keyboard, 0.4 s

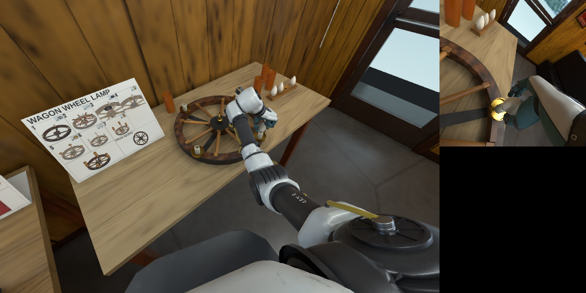R 197 591 580, 2 100 -3, 90 0 44, 37, tips 14 19 124, 24 71 126, 7 71 125, -10 43 56, -22 42 51. Base. Camera 1503, 0 78 62, 100 0 0

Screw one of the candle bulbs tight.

> w1 k1 q47 j1 x1 thumb 0 1 0 index -1 0 0 middle 0 1 0 ring 0 -1 6 little 1 -3 6
